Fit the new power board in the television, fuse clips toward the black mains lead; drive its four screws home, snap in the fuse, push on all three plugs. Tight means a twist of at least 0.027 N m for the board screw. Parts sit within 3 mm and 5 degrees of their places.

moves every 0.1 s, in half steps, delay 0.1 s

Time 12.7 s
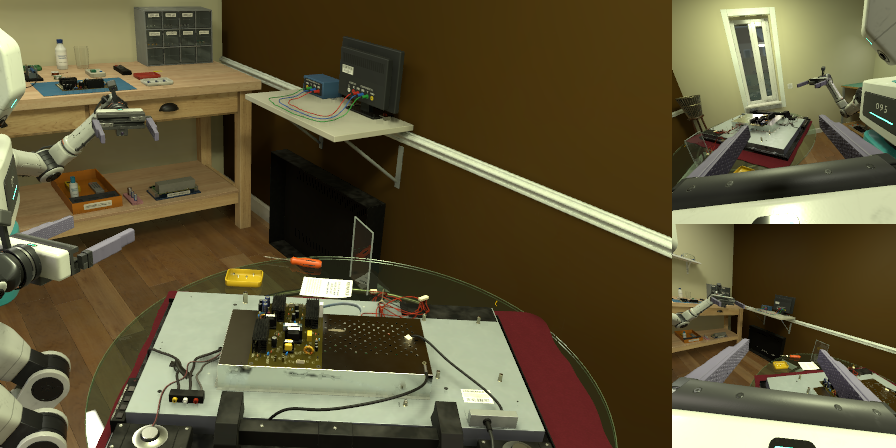C524 R397629519536507593593497464128e333687470 L370630660544507410410497456128e284675716

hold
R500496500 L500496500
R500484500e500484500 L500484500e500484500
R500468500e500468502 L500468500e498468500
R498456500e500456500 L500456500e500456500
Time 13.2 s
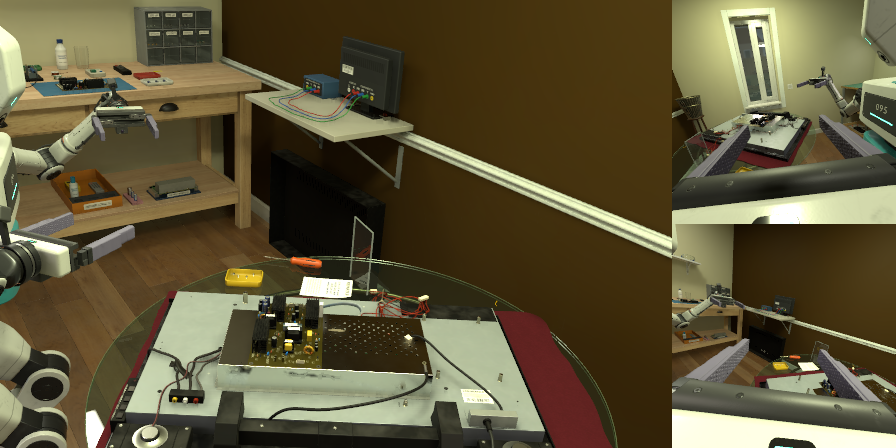C524 R397625519536507593593497464128e334683470 L370626660544507410410497456128e284671716

R500450500e503452497 L500450500e504452501
R500450500e503452497 L500450500e504454501
R500454500e500456498 L500456500e502456500
R500458500e500458500 L500458500e500458500
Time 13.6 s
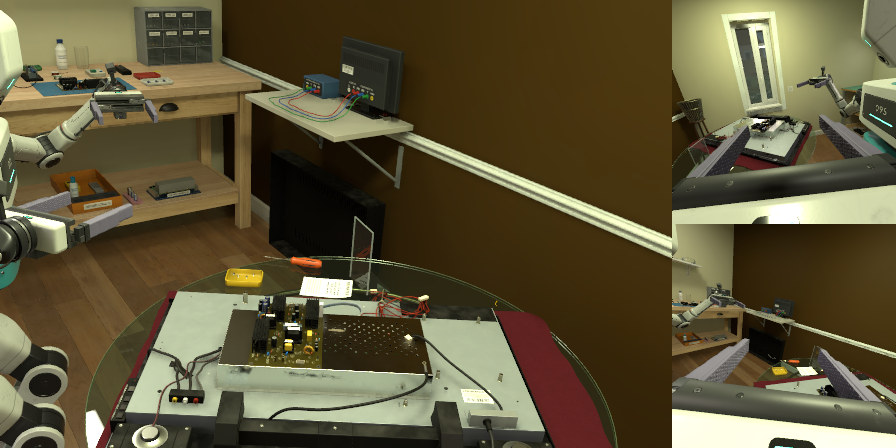C524 R397614519536507593593497464128e334672470 L370615659544507410410497456128e285661717

R500460500e500460502 L500460500e498460500
R500460500e500460502 L500460500e498458500
R500460500e498460501 L500460500e498460500
R500470500e495466503 L500468500e496464499
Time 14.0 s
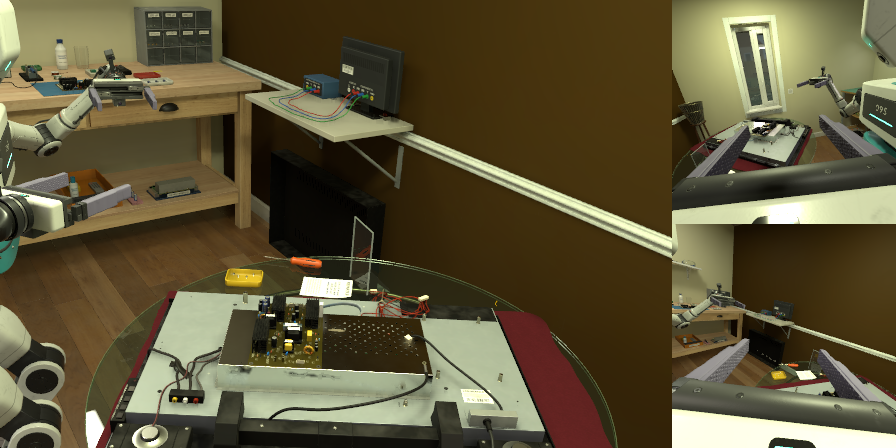C524 R397605519536507593593497464128e334663470 L370606660544507410410497456128e285652717

R500484500e497480505 L500484500e494478499
hold
hold
hold
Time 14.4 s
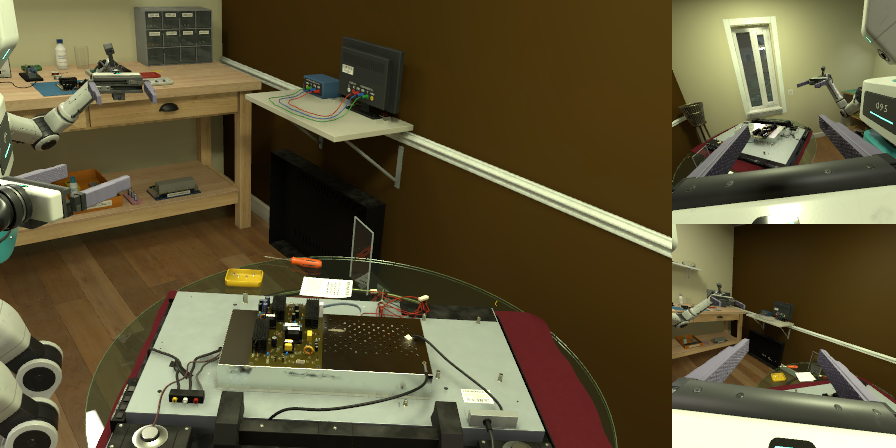C524 R397603519536507593593497464128e333661470 L370604660544507410410497456128e284649716

hold
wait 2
R503502503500500502500
R511508507500500506500
R518514511500502508500e509504504
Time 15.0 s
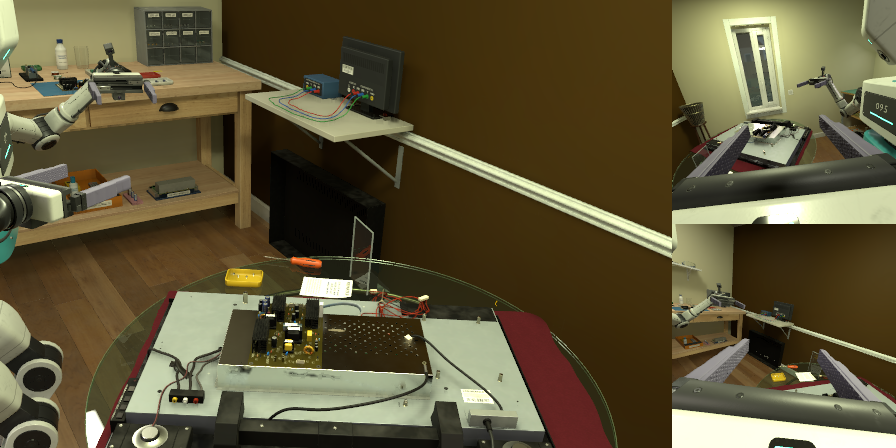C524 R398603519536508593593498464128e333660470 L370604660544507410410497456128e284649716

R523518514501502511500e516508510
R530522520500502515500e516506510
R535526525500504518500e518504511
R540532531499504520500e522506512
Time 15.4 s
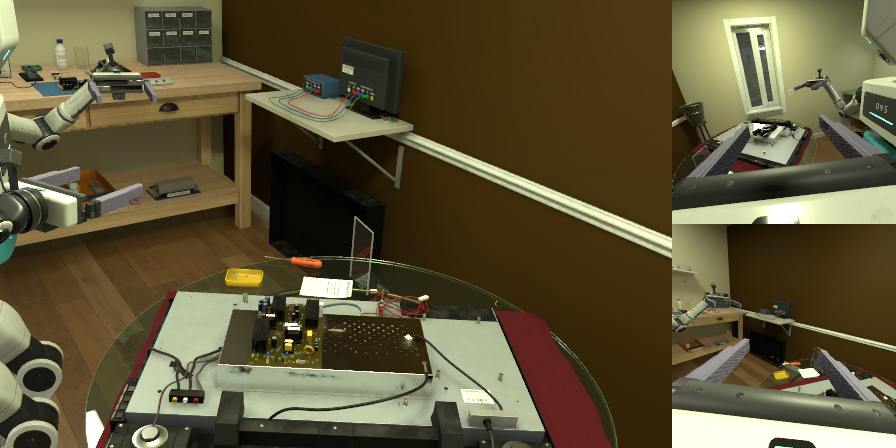C524 R404608523536511593593507463128e337662472 L370604660544507410410497456128e284649716

R545536536499504522500e525506515
R548540541498504524500e527506517
R546544547498504524500e530506520
R549548553496506526500e532504520
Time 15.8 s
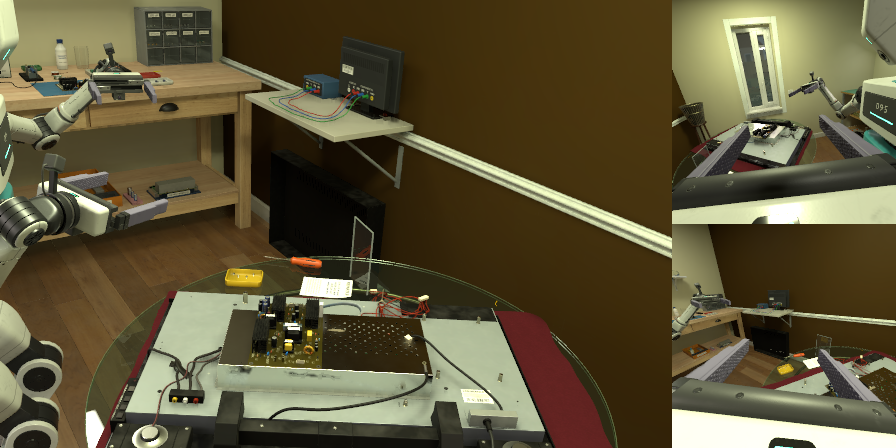C524 R414616532536518591589523460128e343663476 L370604660544507410410497456128e284649716

R549548560493506527500e536502521
R546550565491508527500e537500524
R545552569490508524500e539500526
R544552573488508524500e541496527
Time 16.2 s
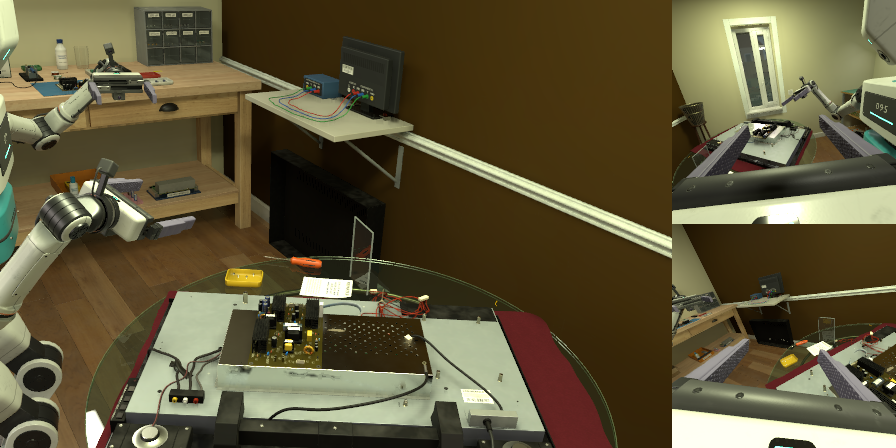C524 R424627545535531588581538455128e352663481 L370604660544507410410497456128e284649716

R541552576486510521500e541494527
R536550577485512519500e541492527
R532548576484512516500e540488529
R529544573483512512500
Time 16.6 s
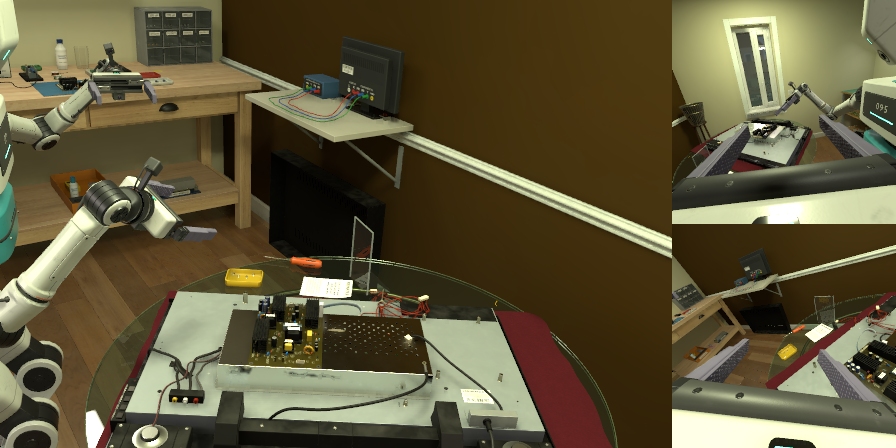C524 R433639562535546582570545445128e361661487 L370604660544507410410497456128e284649716

R528542571482514508500
R526540570482514506500e540480529
R523534565481514501500e537476524
R522530559482514498500e535474525
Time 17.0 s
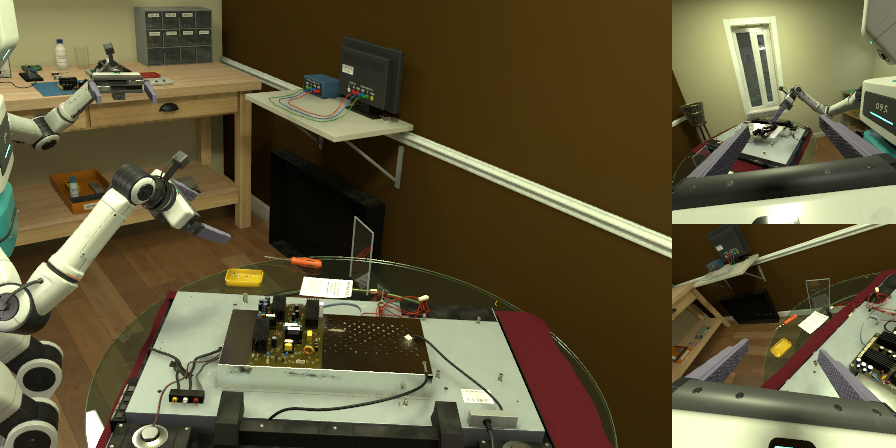C524 R439648578539559570561541432128e370656494 L370604660544507410410497456128e284649716

R519526554483514496500e533472525
R519522548483514494500e532472522
R520516544486514490500e528472521
R519512538487512486500e524472520
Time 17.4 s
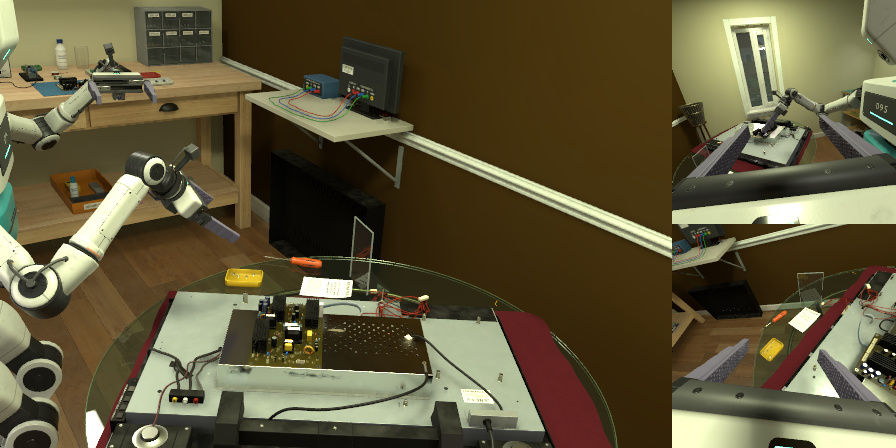C524 R444654590548566557554528421128e378650499 L370604660544507410410497456128e284649716

R516508533487510484500e522470518
R515506531489510485500e521472516
R515502524491508485500e519470515
R514500520491506485500e516474512
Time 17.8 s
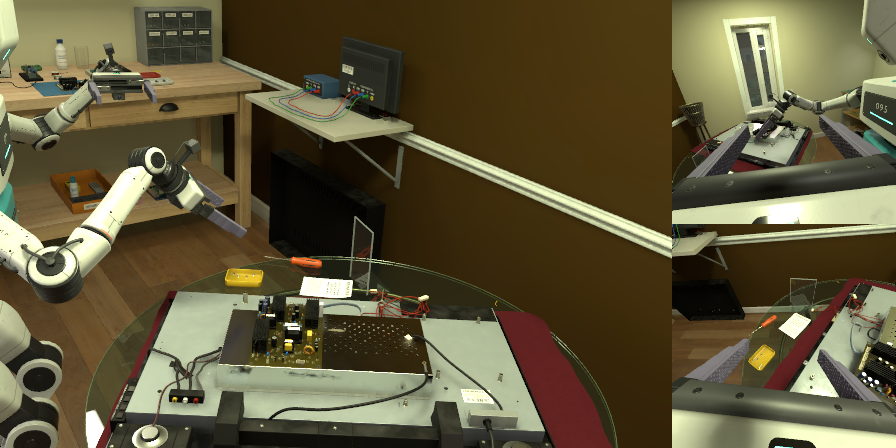C524 R447656597560565546550515415128e382643503 L370604660544507410410497456128e284649716

R512498517493506486500e514476512
R511498515495506486500e510478509
R509498513495504488500e508482508
R508498510496502491500e507484506
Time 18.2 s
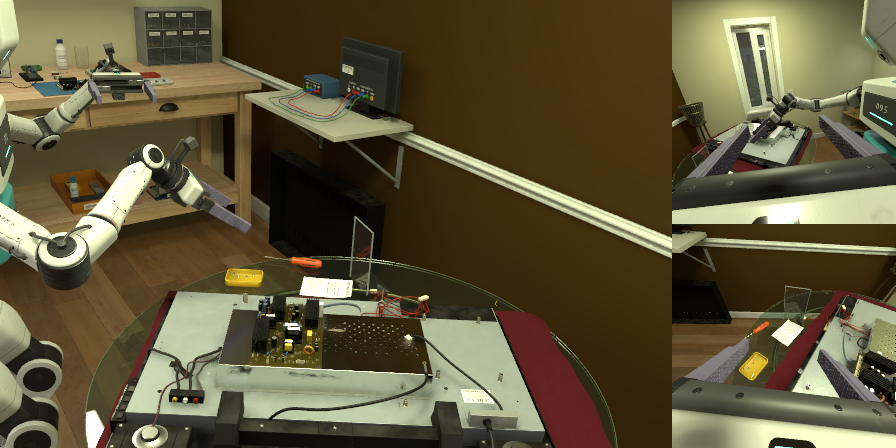C524 R450655601569561540547505412128e385638506 L370604660544507410410497456128e284649716

R506498508498502491500e505486503
R505496505500502494500e503490503
R501498502499502496500e503494505
hold
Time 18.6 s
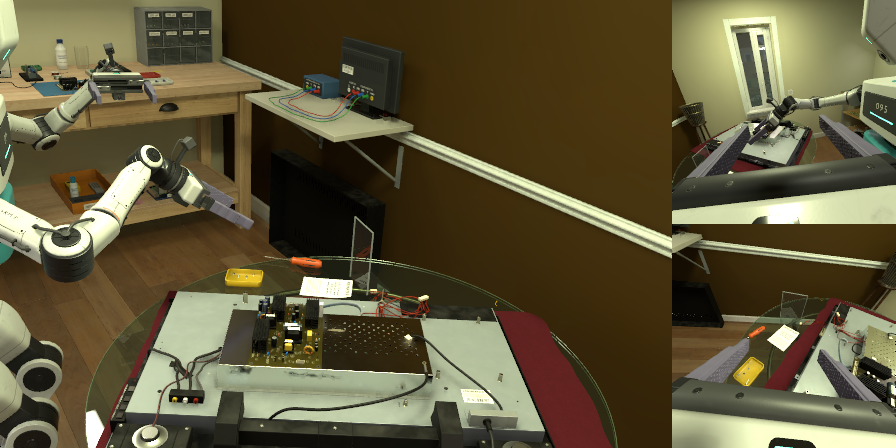C524 R452655602573557538545501411128e386636506 L370604660544507410410497456128e284649716

R500500500
hold
hold
hold
L502506500501498502500
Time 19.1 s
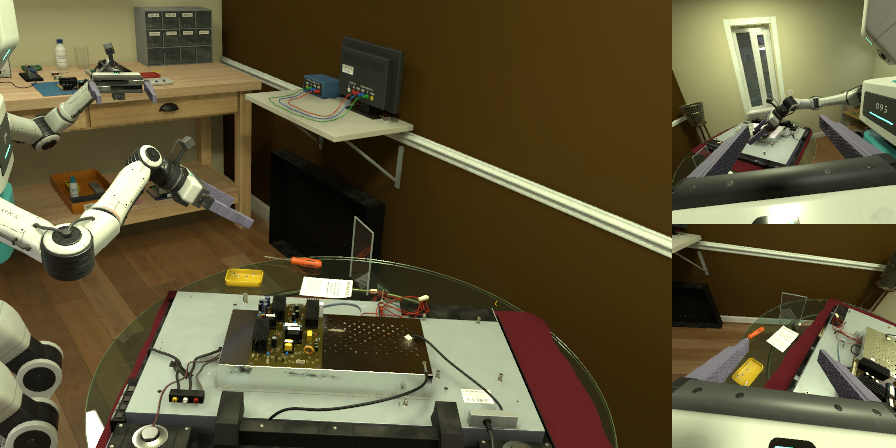C524 R452655602573557537545500411128e386636506 L370604660544507410410497456128e284649716

L510518502504496509500
L519534507508492518500e503494503
L527552515509488529500e503494503
L533570523513480538500e501488504
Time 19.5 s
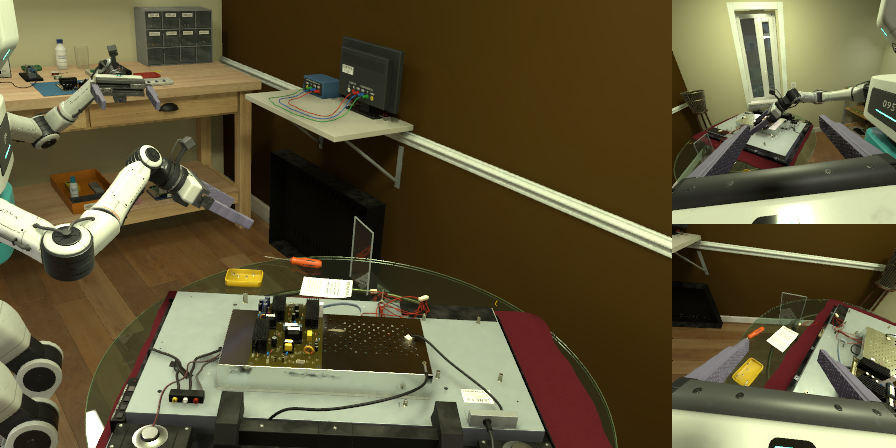C524 R452655602573557537545500411128e386636506 L374611661547518414414487451128e284648717

L539586534517472546500e498482508
L539598549518466550500e496478509
L538608569519456554500e496478509
L532612588521446557500e496474509
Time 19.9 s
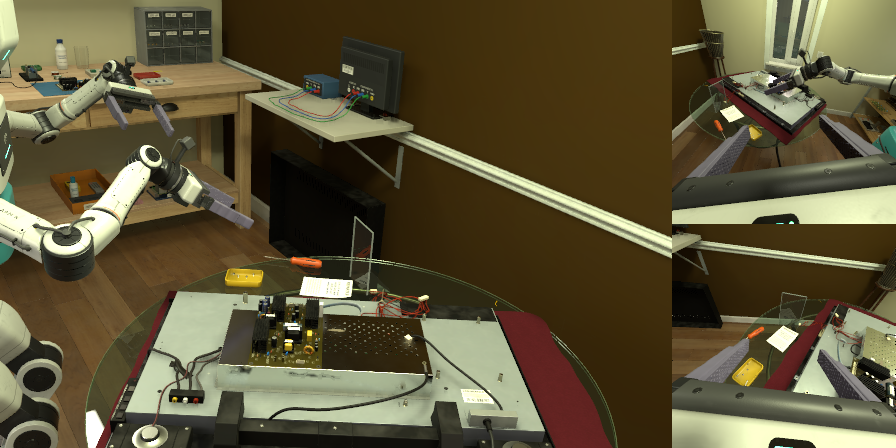C524 R452655602573557537545500411128e386636506 L382632672555548432439467428128e284643719

L522610609523438557500e496474509
L512602627524430553500e494472509
L499592644524422545500
L486576655525416539500
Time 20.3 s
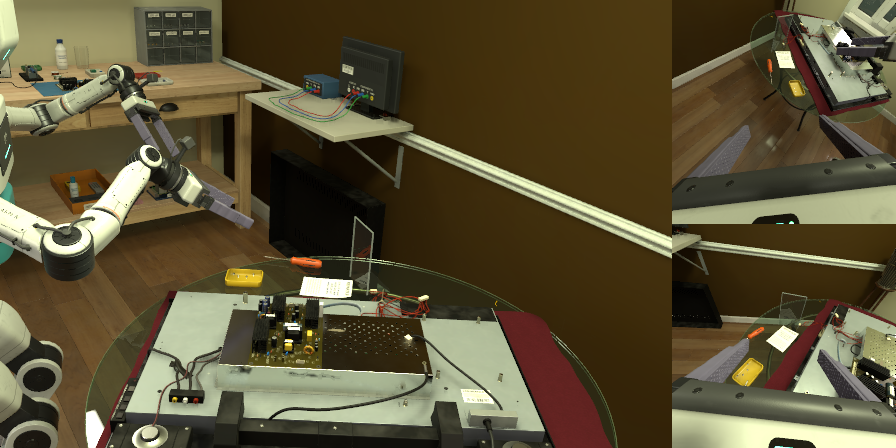C524 R452655602573557537545500411128e386636506 L385655699555579472498468405128e282638721

R500500500 L474556662527412532500
L462536662530412522500e488474507
L451518655530416512500e486474507
L445502645532422504500e486478505
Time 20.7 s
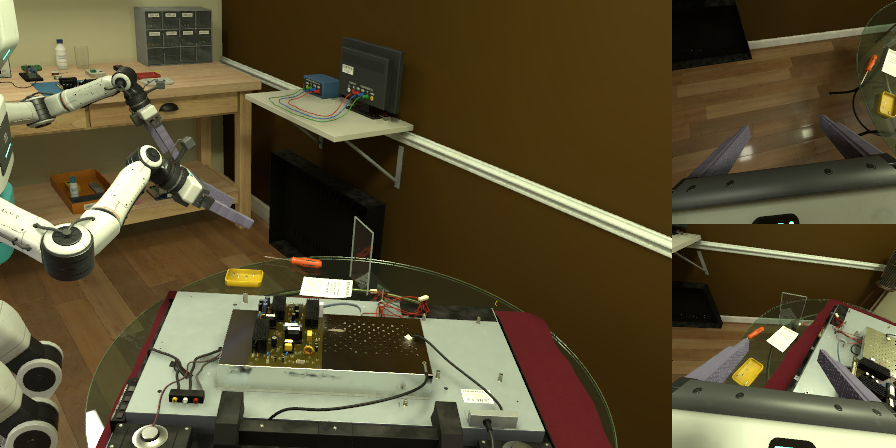C524 R452655602573557537545500411128e386636506 L377664735541588523562491422128e280632722

L445488630531428500500e489484503
L447478613528436495500e489484503
L451476591527446490500e493486502
L457474572525458492500e491490502
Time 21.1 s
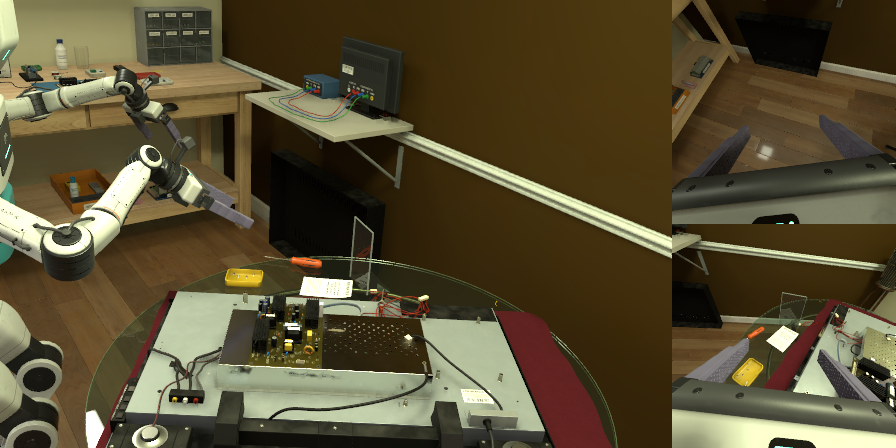C524 R452655602573557537545500411128e386636506 L366660760524578557592501460128e278629723

L466476553518470492500e496492501
L477482535514478493500e494496500
L487492517
L497498505502496500500
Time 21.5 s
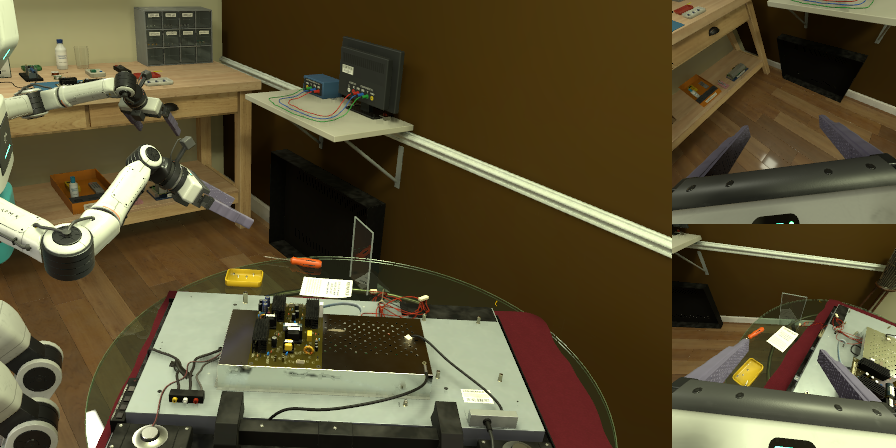C524 R452655602573557537545500411128e386636506 L360657768517571568597500477128e276628723

hold
hold
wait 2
B500500497
B500500492
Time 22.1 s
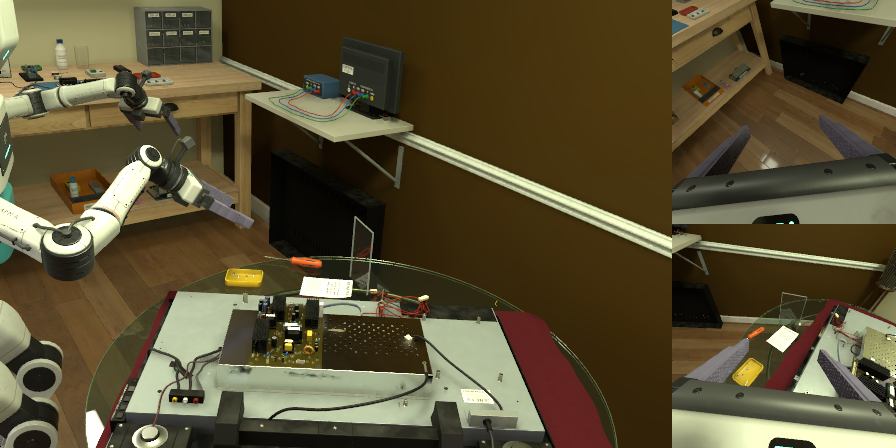C524 R452655602573557537545500411128e386636506 L361657768516571569597500477128e278628723

B500500487
B500500482
B500500477
R500500498 L502500499 B500500472
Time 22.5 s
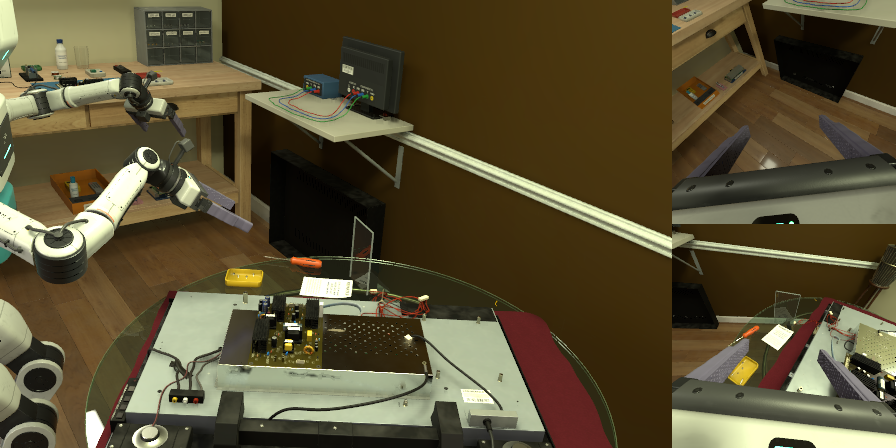C524 R452655594575557534541500409128e381636501 L369657765519571568596500473128e285628723

B500500468
B500500463
B500500459
B500500455
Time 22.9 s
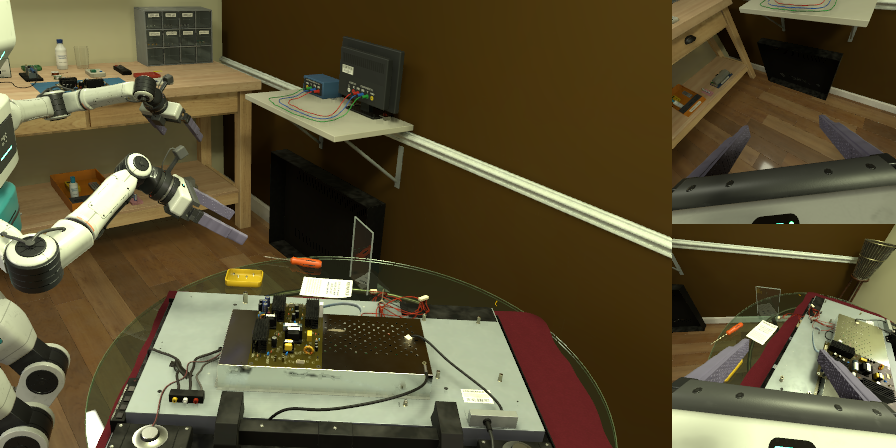C524 R452655576578557526531500405128e371636490 L388657755526571565593500463128e301628722

L500500500500502498500 B500500451
B500500446
R500500498 L500500498500500500500 B500500442
B500500439
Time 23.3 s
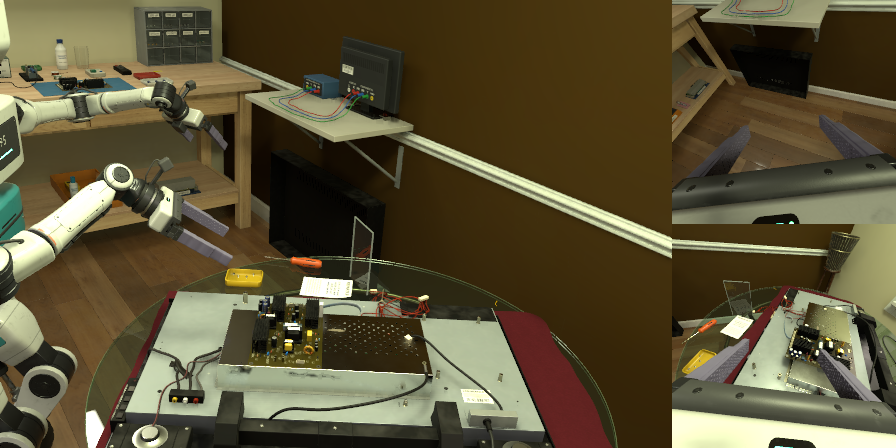C524 R449655550581557513516500401128e354636477 L413657736537571560586500448128e323628717

B500500436
R498500500 L500498500 B500500433
B500500430
B500500427
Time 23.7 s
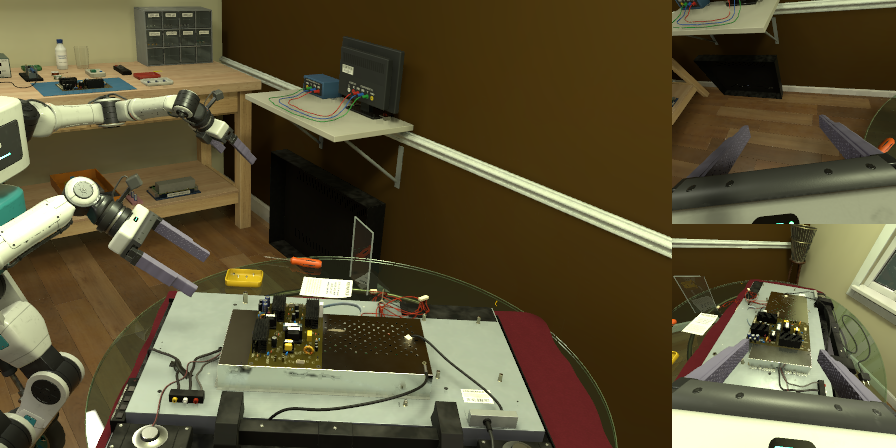C524 R438655517582557497496500400128e330636464 L441657707548571552573500432128e349628706

B500500425
B500500423
B500500421
L500500498 B500500419
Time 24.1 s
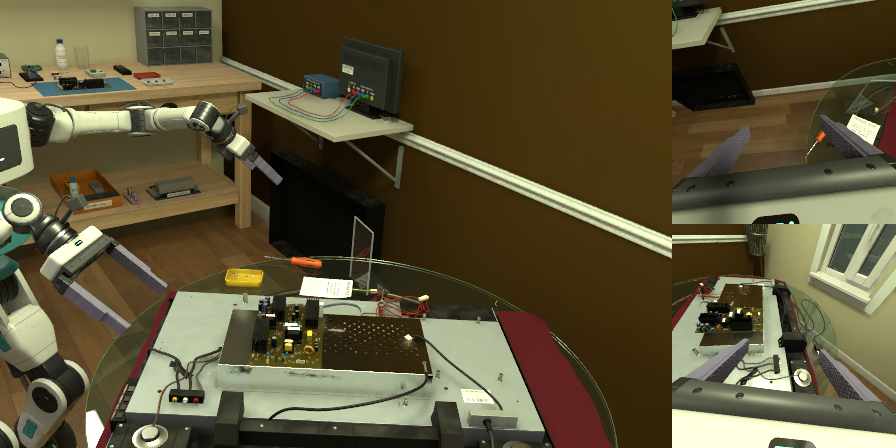C524 R418655483579557478473500404128e301636457 L465657666558571539556500417128e376628687

B500500417
B500500416
B500500416
B500500416
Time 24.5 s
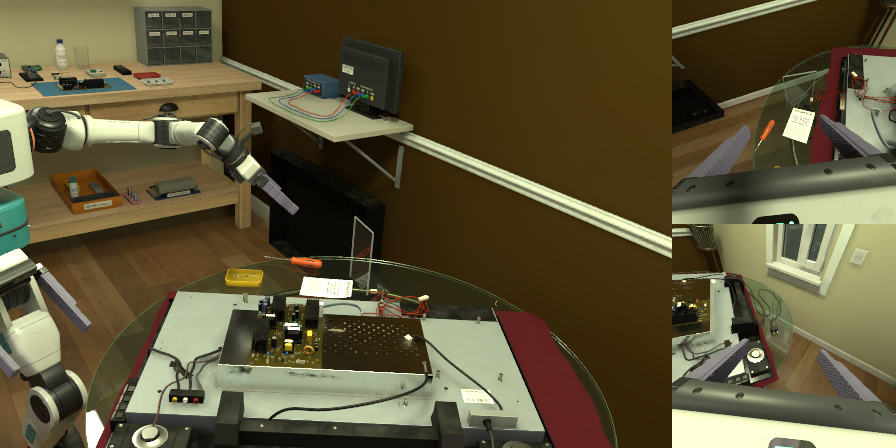C524 R387655452571557458449500414128e267636457 L480657617567571523533500405128e399628660

B500500415
B500500415
B500500415
B500500416
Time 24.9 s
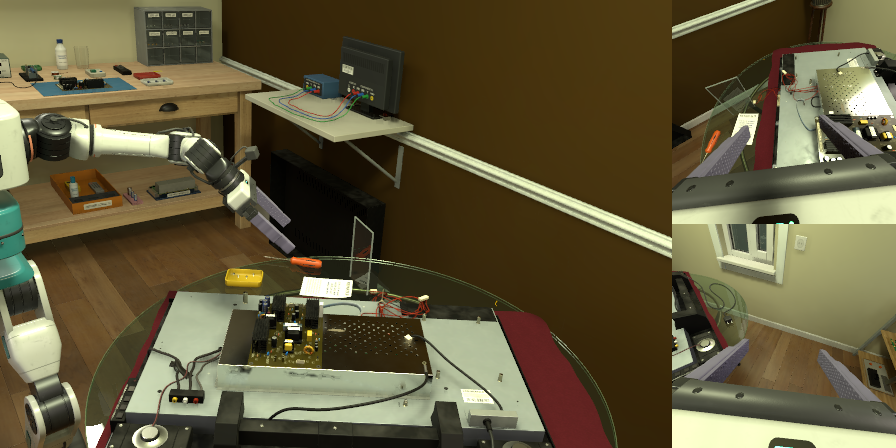C524 R349655429557557441428500430128e234636465 L481657565570571505507500400128e415628627

B500500417
B500500419
B500500420
B500500422
